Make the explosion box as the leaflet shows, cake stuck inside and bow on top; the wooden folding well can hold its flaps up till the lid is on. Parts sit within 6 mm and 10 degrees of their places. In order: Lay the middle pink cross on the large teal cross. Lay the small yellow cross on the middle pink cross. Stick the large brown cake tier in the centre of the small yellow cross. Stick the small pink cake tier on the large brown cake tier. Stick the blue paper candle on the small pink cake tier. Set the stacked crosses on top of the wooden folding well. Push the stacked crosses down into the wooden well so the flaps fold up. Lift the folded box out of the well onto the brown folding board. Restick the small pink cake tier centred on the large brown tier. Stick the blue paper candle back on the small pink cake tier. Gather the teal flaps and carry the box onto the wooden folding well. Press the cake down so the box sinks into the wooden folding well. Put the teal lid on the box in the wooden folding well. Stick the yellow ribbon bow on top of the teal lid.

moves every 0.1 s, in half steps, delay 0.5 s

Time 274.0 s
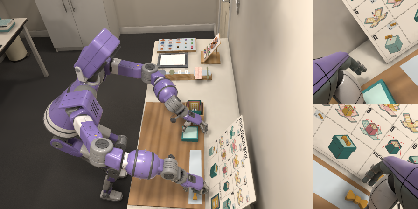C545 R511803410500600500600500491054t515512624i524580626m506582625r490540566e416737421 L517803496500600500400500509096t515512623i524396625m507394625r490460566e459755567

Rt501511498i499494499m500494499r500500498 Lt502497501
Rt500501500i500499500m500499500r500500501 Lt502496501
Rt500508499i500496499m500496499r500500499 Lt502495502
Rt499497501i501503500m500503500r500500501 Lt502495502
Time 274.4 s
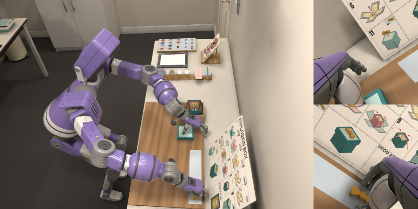C545 R511809410500600500600500491038t515519624i524572626m506572625r490540566e417739422 L517806495499600499400499509096t514514622i524396625m507394625r490460566e459757566

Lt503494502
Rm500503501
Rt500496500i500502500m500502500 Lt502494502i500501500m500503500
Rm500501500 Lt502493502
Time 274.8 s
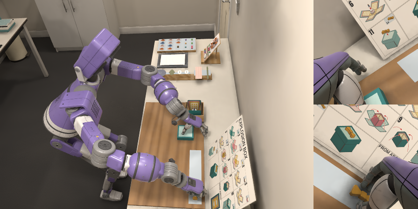C545 R511809410500600500600500491029t515525624i523569625m506569625r490540566e417739422 L517806495498600499400498509096t514515622i524396625m507394625r490460566e459756565

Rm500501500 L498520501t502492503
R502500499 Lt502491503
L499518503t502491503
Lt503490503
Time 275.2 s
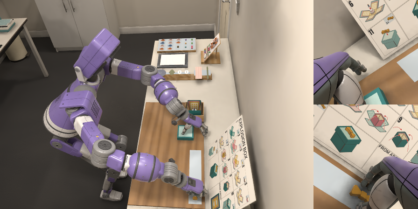C545 R511809410500600500600500491034t515523624i524571625m506572625r490540566e417739422 L517806495498600499400498509096t514514622i524397625m506394625r490460566e459756565

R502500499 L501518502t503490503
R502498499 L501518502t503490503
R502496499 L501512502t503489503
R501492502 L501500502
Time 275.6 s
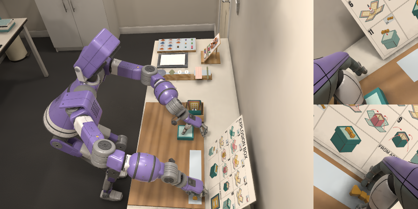C545 R511809409500600500600500491036t515521624i524572625m506573625r490540566e417739422 L517806495498600499400498509096t514513623i523401626m506396625r490460566e459756566

R501480502 L498486504t503489503
R502460499 L491468508t503490503e507482519
R500452500 L476460514t501496501e510478532
R500458500500498500500 L453468523501500497500t499505499
R499478498 L447484525t498507498
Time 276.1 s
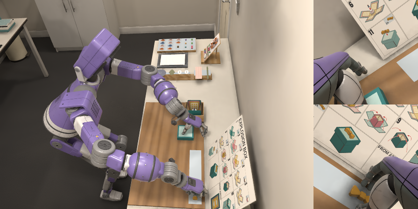C545 R511808409500600500600500491036t515521624i524572625m506573625r490540566e417739422 L517806495498600499400498509096t514511623i523401626m506396625r490460566e459756566

R502490499 L459490520t498507498
R500498500 L475494513
L490498506
hold
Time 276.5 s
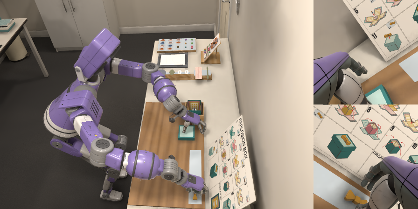C545 R511800410500600500600500491036t515521624i524572625m506573625r490540566e415735421 L513800498500600500400500509087t517501626i523401626m506397625r490460566e461753572

hold
R500514500t500502500i500499500m500499500 L503512498t500502499i500494498m500499500
R500526500t501505500m500498500 L508524498t500503499i500493498m500497500
R500540500501500502500t500501500m500499500 L510538497501502502500
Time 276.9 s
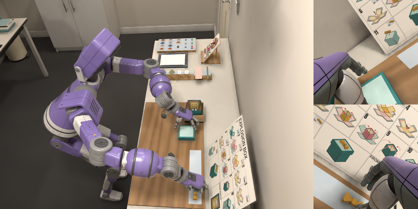C545 R511798410500600500600500492036t515521624i524572625m506573625r490540566e415735421 L506798501501600500400501509095t515509624i523401626m506397625r490460566e461754577

R500546500t500505499i499498500m500497499 L505544497
R500542500t500498500i500500501m501500500 L502542499
R500530500m500501500 L500530500e497510499
Ri500501500m500501501 L500516500
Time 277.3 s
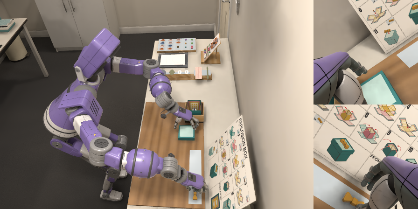C545 R511800409500600500600500492034t515522624i524572625m506572625r490540566e416736421 L506800501500600500400500509096t515510623i523399626m506396625r490460566e461755577

R500506500
hold
hold
hold
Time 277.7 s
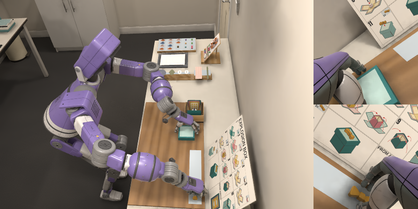C545 R511808409500600500600500492032t515523624i524571626m507571625r490540566e417739422 L507808501500600500400500510096t515512623i523395624m507394625r490460566e460759576

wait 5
Rt500505500i500495500m500495500 Lt500490502i500506501m500506500
Li500511501m500511500
Rm500494500 Lt500491501i500506500m500511500
Rt500504500i500495500m500494500 Lt500495500i500504500m500505500
Rt500503500i500495500m500494500 Lt500498500i500501500m500499500
Rt500503500i500495500m500494500 Lt500493501i500503501m500502500r500500499
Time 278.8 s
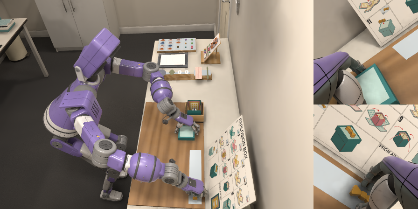C545 R511809409500600500600501492034t515522624i523571625m506571626r490540566e417739422 L507809501500600500400500510096t515512623i523395624m507394625r490460566e460759576

Rt500504500i500495500m500494500 Lt500489502i500505501m500505500r500500497
Ri500495500m500495500 Lt500488502i500506501
Rt500504500i500495500m500499499 Lt501488501i500508501m500507500r500500497
Rt500504500i500499500m500500499 Lr500500497
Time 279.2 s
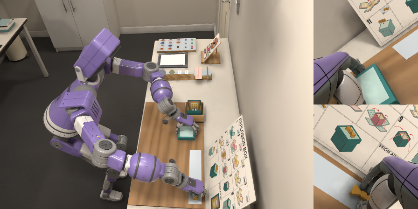C545 R511809409500600500600501492021t515528624i524565625m506563626r490540566e417739422 L507809501500600500400500510086t515504624i523402625m506403625r490460566e460759576

Rt500503499i500499499m500497499
Rt501506498i499497499m500494498r500500498 Lr500500497
Rt501509497i499494498m500492497r500500497
Rt501510497 Lr500499497
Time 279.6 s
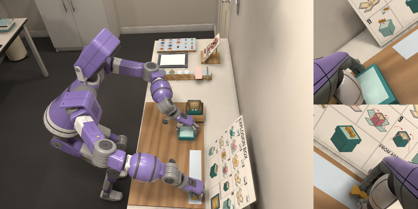C545 R511809409500600500600500492012t515532624i524559626m506558626r490540566e417739422 L507809501500600500400500510084t515502625i524403625m507403625r490460563e460759576

R500494500t500511497i499495498m499494498r500500497 L500494500
R500482500r500500497 L500480500
R489464502 L502462492502500499500r500499498
R472448503r500500497 L506446475504500495500
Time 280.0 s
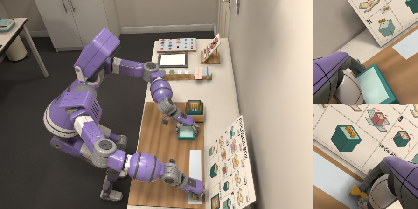C545 R511809409499600500600501492009t516533624i523558625m507557625r490540565e417739422 L507809501500600500400500510084t515502624i524404625m507403625r490460560e460759576

R455438504500502500500 L510434454507500491500
R442440505t501509497r500501497 L515426435509500488500r499499499
R445452505 L516428430511500487500e482448408
R460466503 L514432431511500487500e473448413
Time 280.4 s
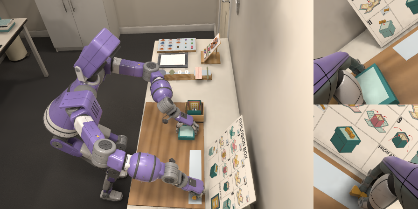C545 R511807409500600500600500492007t515534624i523557625m506556625r490540561e416737421 L507806501500600501400500510084t515502624i524404625m507403625r490459557e460757575

R478482502r500501499 L512446446508502490500
R491494501 L510466466506502494500
L506482482502500496500
Rr500501499
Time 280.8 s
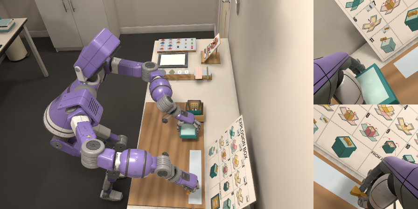C545 R501794410500600500600500491006t515535624i523557625m506555625r490541558e403732415 L510792490506600506401506510084t515502624i524404625m507403625r490457555e458748560

hold
L500500500
hold
B500501500
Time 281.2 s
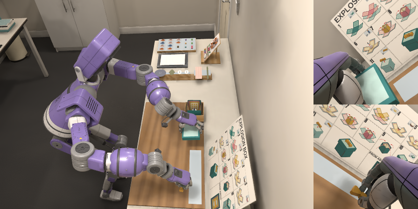C545 R497791411500600500600500491006t515535624i523557625m506555625r490542557e399732414 L512782481512599512401511511084t515502624i524404625m507403625r489457555e454742548

B500505500
B500510500
B500516500
B501521500
B501525500
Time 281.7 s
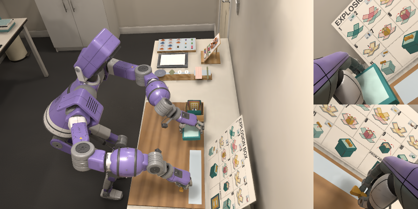C545 R497791411499600500600501491006t515535623i523557625m506555625r490543556e399732414 L512782480513599511401511511084t515502624i524404625m507403625r489457555e454742548

B501529500
B500532500
R499498503t499509497m500496498 B500534500
B501536500
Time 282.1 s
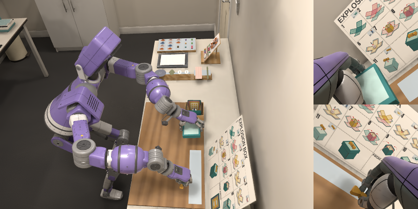C545 R497791417499600500600501491006t515535623i523557625m506555625r490543556e400732421 L513782486513599511401511511084t515502624i524404625m507403625r489457555e454742554

B501536499
R502502499500502500500 B501537499
R500500500 B501537500
B501535500
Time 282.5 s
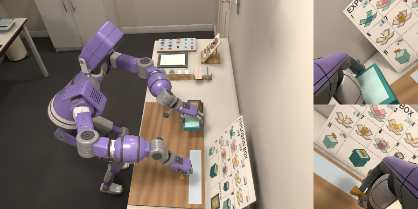C545 R499791430499600500600501491006t515535623i523557625m506555625r490543556e402732434 L514782500513599511401511511084t515502624i524404625m507403625r489457555e456742568

B500532500
B500528500
B500525500
B501521500
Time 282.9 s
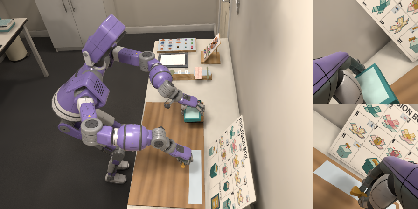C545 R501791446500600500600501490006t515535623i523557625m506556625r490543556e403732450 L516782515513599511401511511084t515502624i524404625m507403625r489457555e458742583

B501516500
B500510500
B500505500
hold
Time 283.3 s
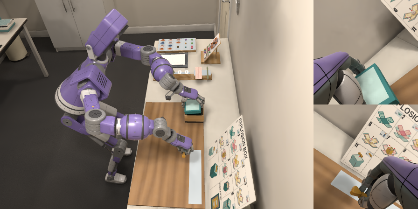C545 R502791459500600500600500490006t515535623i523557625m506556625r490543556e405732462 L518782528513599511401511511084t515502624i524404625m507403625r489457555e459742596

hold
L499510498501500497500
L497518499
L501518502
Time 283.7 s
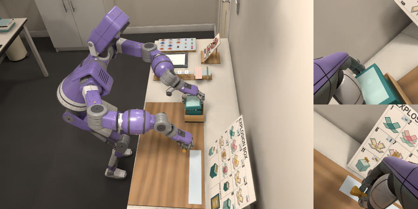C545 R503791464500600500600501490006t515535623i523557625m506556625r490543556e405732467 L518782533513599511401511511084t515502624i524404625m507403625r489457555e460742601

Rt501508498 L505514504
L509508507499498498500
L510502508
Rt501509497i500495499m500495498 L509500507498500501500
